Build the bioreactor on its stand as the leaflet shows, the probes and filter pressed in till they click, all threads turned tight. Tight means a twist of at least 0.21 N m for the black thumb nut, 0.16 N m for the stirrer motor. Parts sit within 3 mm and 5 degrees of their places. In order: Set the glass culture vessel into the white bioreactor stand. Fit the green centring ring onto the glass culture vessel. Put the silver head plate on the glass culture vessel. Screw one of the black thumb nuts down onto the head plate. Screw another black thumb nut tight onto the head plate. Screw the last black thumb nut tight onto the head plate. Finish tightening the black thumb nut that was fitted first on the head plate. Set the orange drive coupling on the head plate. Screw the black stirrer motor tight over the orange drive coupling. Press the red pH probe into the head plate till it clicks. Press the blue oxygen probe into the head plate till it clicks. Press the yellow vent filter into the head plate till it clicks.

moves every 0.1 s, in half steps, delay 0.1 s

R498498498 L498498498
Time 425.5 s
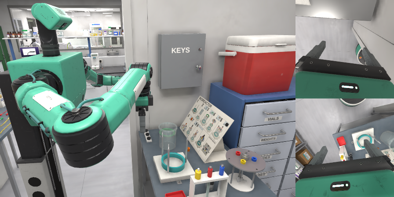C520 R490591421500600501494499600110e463549332 L487654631500600500505500400110e394595620

B502504505
B507513516
B515525532
B521537547
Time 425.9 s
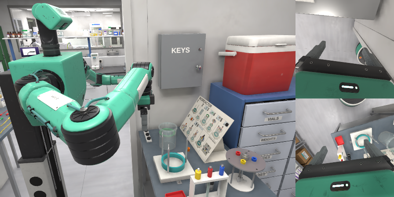C520 R494591430500600501490499599110e472549342 L481652639500600501510501400110e390595626

B526547559
B528553567
B529555570
B528554568
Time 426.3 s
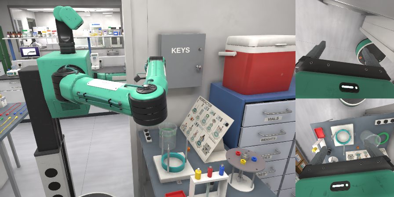C520 R508591471499600500474499597110e496549372 L462654675500600500525500403110e376595642

B526549561
B522541552
R500500491 B516529538
B509516521
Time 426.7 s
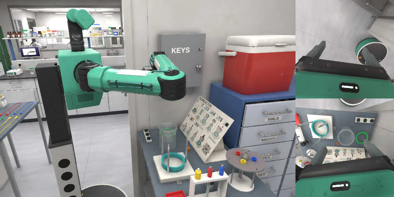C520 R513591516499600500457500590110e522549422 L432655709500600500542500409110e349594663

hold
hold
hold
hold
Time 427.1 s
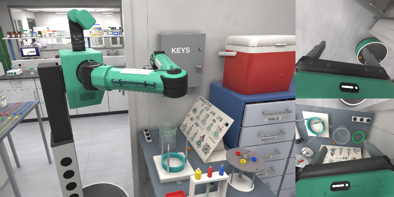C520 R514591516499600501456499590110e523549425 L430653709500600501543501410110e348594664

hold
L498502504
hold
hold
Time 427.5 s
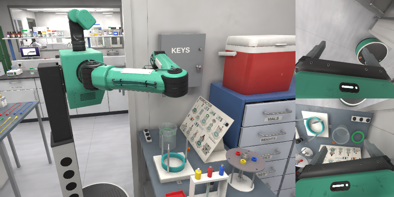C520 R514591518499600500456500590110e523549426 L430654710500600500543500410110e348595664

hold
hold
hold
R502508501500504500500
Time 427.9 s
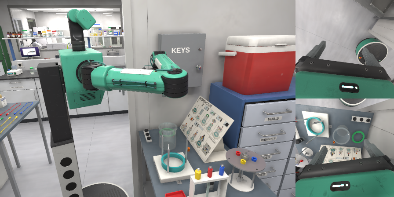C520 R514591518499600500456499590110e523549425 L430654710500600500543500410110e348595664

R512530502500512500500e501502503
R526560503501524503500e499502502
R538588500501534503500e498496499
R544604494500538500500e499502497
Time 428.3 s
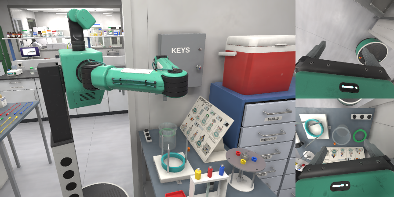C520 R519603519498600500471499596110e523549425 L430654710500600500543500410110e348595664

R544604485499538497500e497500496
R538592480500532496500e497502496
R527566480500522496500e498500495
R512532486501512498500
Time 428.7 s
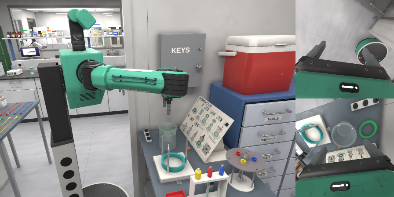C520 R527622516500600500493500600110e523550424 L430654710500600500543500410110e348595664

R503508495
hold
hold
hold
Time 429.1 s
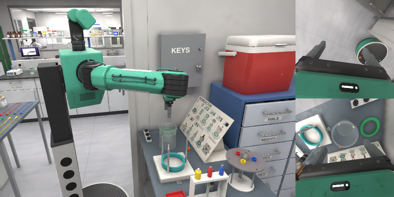C520 R527623516500600500495500600110e522550424 L430654710500600500543500410110e348594664

hold
hold
R497498496
hold
R498498495
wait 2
R499520497500506500460
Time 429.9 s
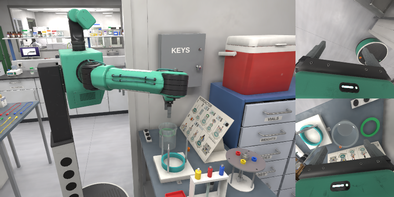C520 R527623515500600500495500600110e522550424 L430654710500600500543500410110e348594664

R501542498500512500460
R501566498500518500462
R501574498501520498500
R500564496501518498500e504526514
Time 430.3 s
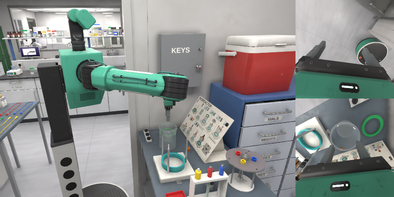C520 R527635516500600500507500600064e523555426 L430654710500600500543500410110e348594664

R500542496501512498500e504512514
R499520497e502508508
R498506499
R498498499500500500500
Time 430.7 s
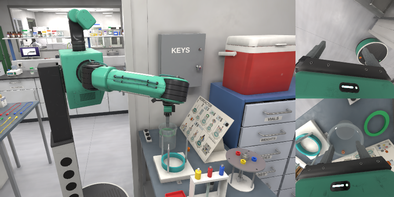C520 R528641515500600500512500599064e523557427 L430654710500600500543500410110e348594664

hold
R499500497
R501514498
R501528498
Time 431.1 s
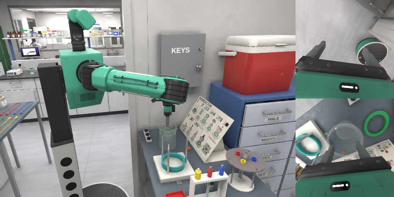C520 R528641516500600500512500599064e523557427 L430654710500600500543500410110e348595664

R501538498
R499540497
R499536497
R497528496500500500521
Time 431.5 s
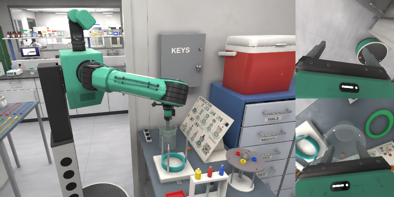C520 R528650516500600500512500599064e524562429 L430654710500600500543500410110e348595664

R497514496
hold
hold
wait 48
R500478496500500500507
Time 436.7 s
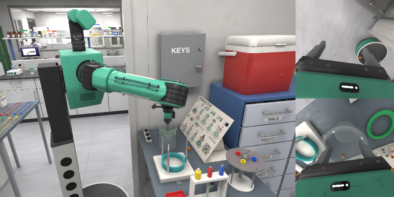C520 R528652516500600500512500599081e524562429 L430654710500600500543500410110e348595664

R500452491
R507420479
R512402461e482448449
R516396445
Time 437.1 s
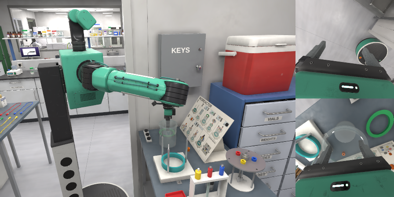C520 R529641513500600499512501599081e522556423 L430654710500600500543500410110e348595664

R519400435
R519404431
R520404429
R518404428
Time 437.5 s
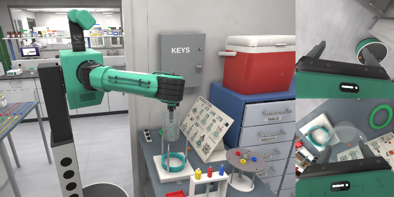C520 R532622500500600499512501599081e513549408 L430654710500600500543500410110e348595664

R515406426
R506410421
R498418415
R488438405
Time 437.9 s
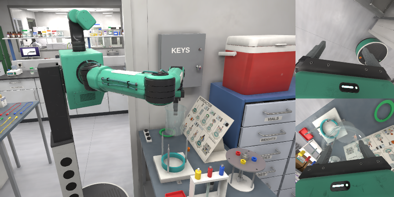C520 R535604484500600499512501599081e501546395 L430654710500600500543500410110e348595664

R479462400500502500500
R476490410
R479514430
R488546459
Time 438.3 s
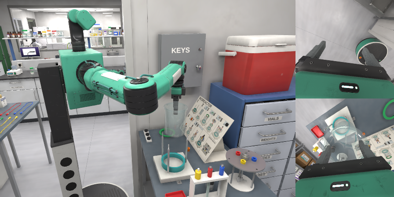C520 R531598467500600500512500599081e489548384 L430654709500600500543500410110e348595664

R496576486
R498598499
R498604499
R497600496e516504509
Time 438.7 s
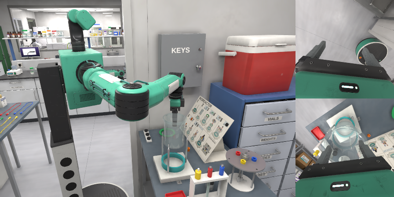C520 R530616462500600500512500599081e485551382 L430654710500600500543501410110e348595664

R496590498e521504511
R496566498e518504512
R496544498e516504509
R497518501
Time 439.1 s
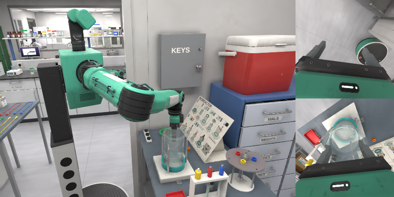C520 R530634462500600500513500599081e487552384 L430654710500600501543501410110e348595664

hold
hold
hold
hold
hold
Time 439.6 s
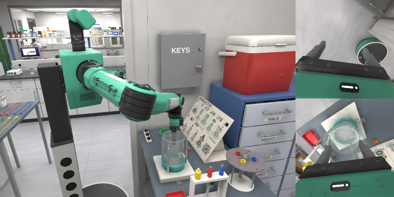C520 R530636462500600500513500599081e488552384 L430654710500600501543501410110e348595664

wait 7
R498496499
R499500497501500498500
R499504497
R498506499
R497504501
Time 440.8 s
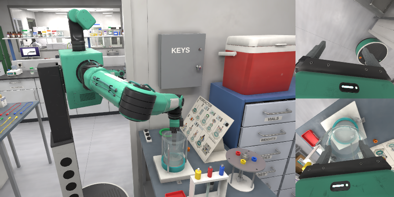C520 R530637462501600500513500599081e488552384 L430654710500600500543501410110e348595664

R498504499
R498506499
R498506499
R498506499
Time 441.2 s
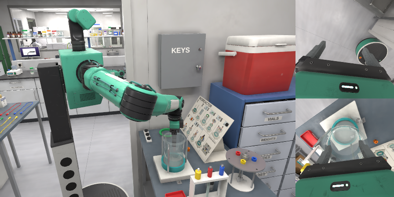C520 R530639462501600500513500599081e489553384 L430654710500600500543501410110e348595664

R498504499
R498504499
R498504499
R496506498
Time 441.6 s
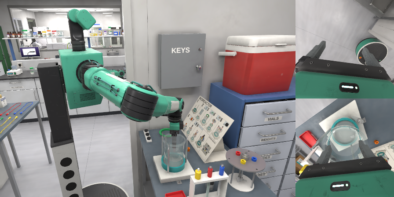C520 R530641462501600500513500599081e489553385 L430654710500600500543501410110e348595664

R496506498
R497506501
R497506501
R498506499
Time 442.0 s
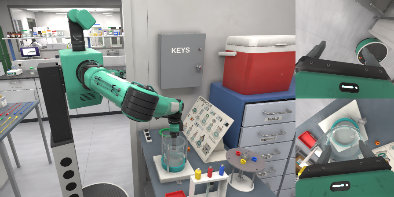C520 R530643462501600500513500599081e490553385 L430654710500600501543501410110e348595664

R498504499
R498502499
hold
hold
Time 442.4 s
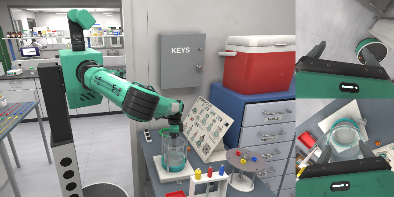C520 R530644462501600500513500599081e491554386 L430654710500600500543500410110e348595664

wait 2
R496502498500500500490
R496502498500500500490
R499502497500500500490
R499500497
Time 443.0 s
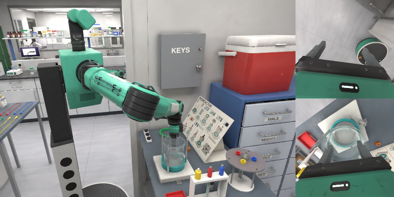C520 R530645462500600500513500599068e491554386 L430654710500600500543500410110e348595664

hold
hold
hold
hold
R498476499
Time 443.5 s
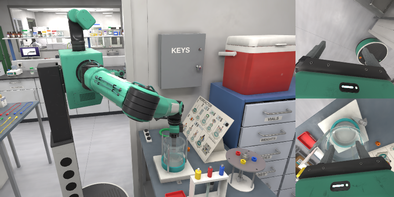C520 R530645462500600500513500599063e491554386 L430654710500600500543500410110e348595664

R499452502
R499440520
R498442542500502500500
R500460575500504500500e557492542
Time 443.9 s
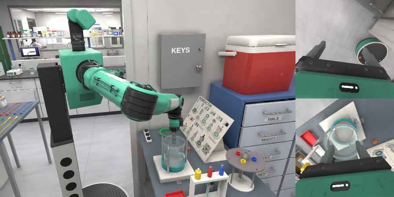C520 R530634466501600500513500599063e491552386 L429654709500600501543501410110e348595664

R502484601500506500494e581494569
R503508613500506500500e592496586
R502526610
R500542605501504498500
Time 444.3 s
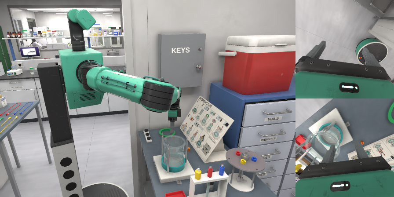C520 R531635488500600499517501599057e508552402 L430654710500600500543500410110e348595664

R499552599503506499500
R501560596503506499500
R502562594501506498500
R499564595
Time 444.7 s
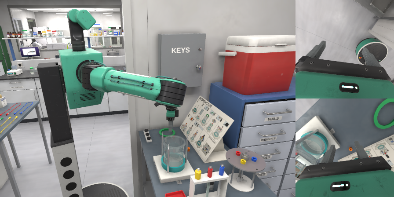C520 R531645507500600500521500598057e519556417 L430654710500600500543501410110e348595664

R499564595502504501500e537538604
R499562595502506501500e531536607
R501558596501506498500e523538605
R498554597501504498500
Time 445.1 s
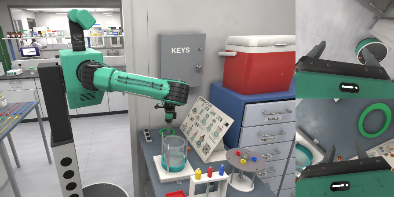C520 R532659527500600499524501597057e527564440 L430654710500600500543500410110e348595664

R499548599503504499500
R498542597503504499500
R497536585501506498500
R498528563
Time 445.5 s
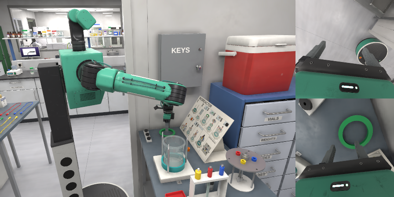C520 R531670550500600500528500596057e529575466 L430654710500600500543500410110e348594664

R499520540
R499508518
hold
R499498497
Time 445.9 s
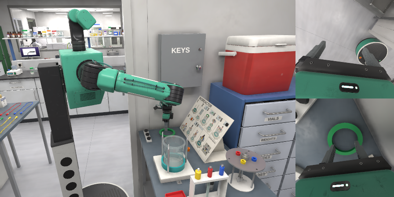C520 R531673556500600500529500596057e528577472 L430654710500600500543500410110e348594664

hold
R499500497
R501512498
R502524496
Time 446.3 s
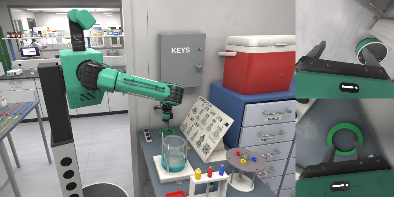C520 R531674556501600500529500596057e528578472 L430654710500600500543500410110e348594664

R502534496502502501500
R502538496
R499534497
R499524497500498500516
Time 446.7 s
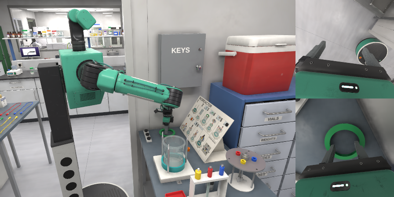C520 R532681556500600500530500595057e527583473 L430654710500600500543500410110e348594664

R499510497
hold
hold
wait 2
R499480493501506498506
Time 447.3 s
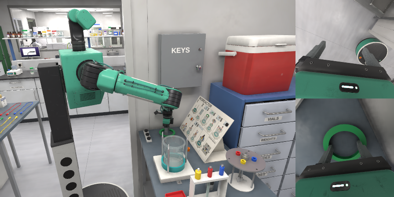C520 R532683556500600500529500596070e526583474 L430654710500600500543500410110e348594664

R501458485501514498500
R505436466500524500500
R506426446500534500500
R508422434500538500500
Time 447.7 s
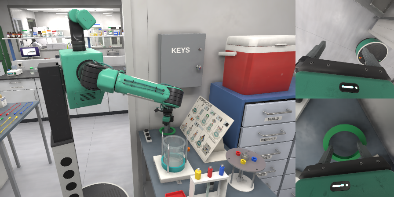C520 R532674552500600500541500591071e528577465 L430654710500600500543500410110e348594664

R509424428502540501500e507454424
R507430424502540501500
R505432423500540500500
R504434420500540500500
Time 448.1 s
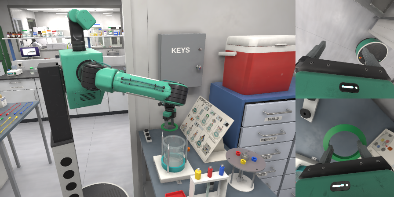C520 R534658537501600501565499576071e529568447 L430654710500600500543500410110e348595664

R505436419500540500500
R503440415499540502500
R503442415499538502500
R500444411500538500500
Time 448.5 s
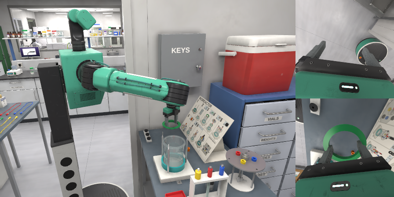C520 R535645520500600501584499554071e524561429 L430654710500600500543500410110e348595664

R498446410500540500500
R497450408500540500500e458472418
R496456407500540500500e452474420
R494460406500540500500e446478419
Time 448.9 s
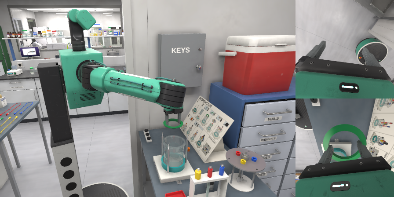C520 R535635502501600501596499528071e514555410 L430654710500600500543500410110e348594664

R490466404499538502500
R490470401499538502500
R488476400500540500500
R486486399500540500500
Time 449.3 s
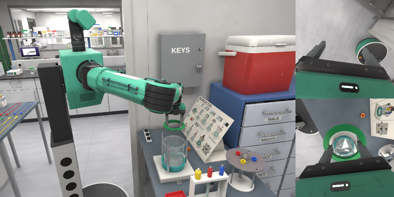C520 R533628482500600501600500500071e500553393 L430654710500600500543500410110e348595664

R484498403500538500500
R485518422500532500500
R488534446500524500500
R495540472499514502500
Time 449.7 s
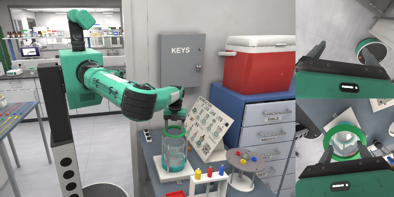C520 R530629464501600501597500474071e486553383 L429654709500600501543501410110e348595664

R499536490
R498522499
hold
hold
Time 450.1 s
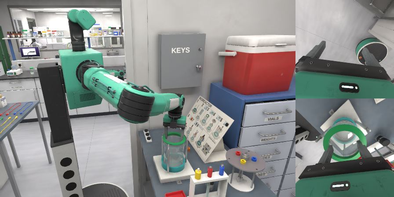C520 R530636462500600501595500470071e487554383 L430654710500600500543500410110e348595664

hold
hold
hold
hold
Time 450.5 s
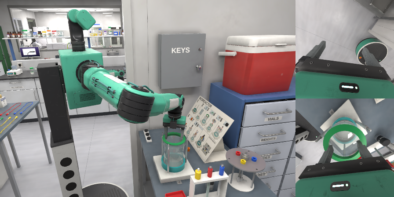C520 R530636462500600501596500470071e487553383 L430654710500600500543501410110e348595664

hold
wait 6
R498500499
R499502502
R499506502
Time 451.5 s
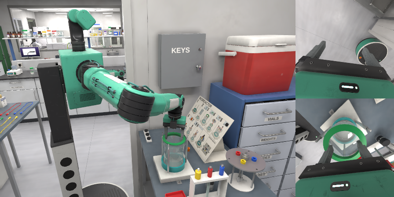C520 R530636462500600501596500470071e487554383 L430654710500600500543500410110e348595664

R499508502
R499508502
R499506502
R498506499
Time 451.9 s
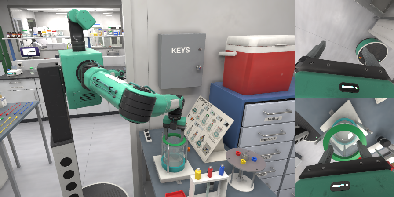C520 R530638463500600501596500470071e488554384 L430654710500600500543500410110e348595664

R498508499
R498508499
R498508499
R496506498
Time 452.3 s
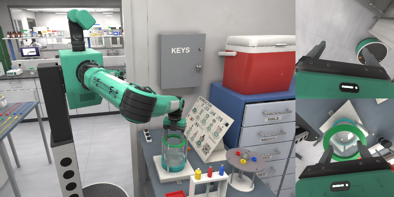C520 R530640463500600501596500470071e488554384 L430654710500600500543500410110e348595664

hold
hold
R499504497
hold
R496504498501500498490
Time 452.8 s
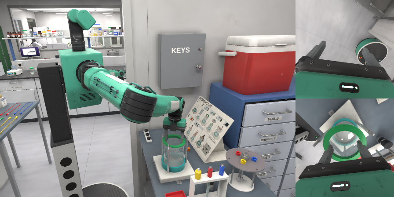C520 R530640463499600501596501470071e489554384 L430654710500600500543500410110e348595664

R496504498501500498490
R499502497501500498492
hold
hold
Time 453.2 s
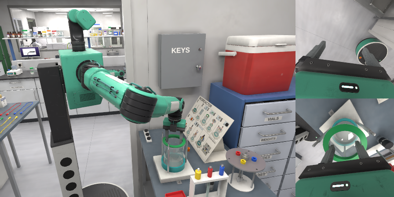C520 R530640462500600501596501471057e488554384 L430654710500600500543500410110e348595664

hold
hold
hold
R498480499
R504460497500498500500
